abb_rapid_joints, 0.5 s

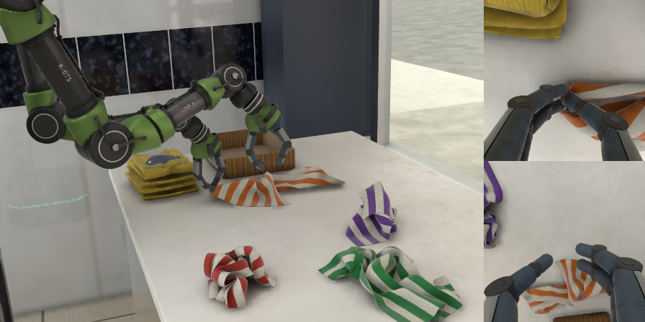R joints -19 17 94 -25 -71 -145, 627 -84 164, 11 0 -99, -96 27 -11, 29, tips 0 -23 145, 12 23 147, -12 23 147. L joints -14 -2 98 -16 -56 -155, 523 140 44, 5 0 -100, 99 11 5, 0, tips 0 8 145, 12 -4 146, -12 -5 147. Torso joints 721. Base. Camera 132 -1485 644, 27 91 -30, 95 -30 -5
T_ROB_R: MoveAbsJ [-19.1,16.6,93.8,-24.8,-70.8,-144.7], vmax, fine, tool0;
T_ROB_R: g_MoveTo 29.2;
T_ROB_R: Set_thumb [0.0,-23.5,145.3];
T_ROB_R: Set_index [11.5,22.9,146.7];
T_ROB_R: Set_middle [-11.5,22.6,146.7];
T_ROB_L: MoveAbsJ [-13.9,-1.9,97.7,-16.3,-55.6,-155.3], vmax, fine, tool0;
T_ROB_L: g_MoveTo 0.0;
T_ROB_L: Set_thumb [0.0,7.6,144.7];
T_ROB_L: Set_index [11.5,-3.7,146.2];
T_ROB_L: Set_middle [-11.5,-5.1,146.6];
Set_torso [721.4];
Set_base [0.0,0.0,0.0];

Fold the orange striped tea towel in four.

T_ROB_R: MoveAbsJ [-20.5,20.9,85.7,-26.5,-71.0,-140.3], vmax, fine, tool0;
T_ROB_R: g_MoveTo 29.6;
T_ROB_R: Set_thumb [0.0,-23.8,145.4];
T_ROB_R: Set_index [11.5,22.4,146.2];
T_ROB_R: Set_middle [-11.5,22.4,146.3];
T_ROB_L: MoveAbsJ [-18.4,-12.2,107.7,-20.7,-57.1,-148.5], vmax, fine, tool0;
T_ROB_L: Set_thumb [0.0,-15.9,131.0];
T_ROB_L: Set_index [11.5,14.2,136.3];
T_ROB_L: Set_middle [-11.5,13.6,136.5];
